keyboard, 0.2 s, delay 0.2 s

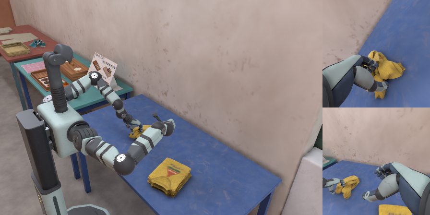R 20 826 1206, -49 62 62, 78 -1 63, 60, tips 13 3 105, 18 76 106, 3 75 105, -10 76 102. L -153 1061 1460, -1 100 0, -84 -1 -55, 49, tips 13 -10 105, 18 -71 106, 3 -73 105, -10 -72 102. Base. Camera 1151, 1 51 86, 100 -2 0

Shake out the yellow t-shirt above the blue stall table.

L> f14 x3 thumb -1 5 0 middle 0 1 0
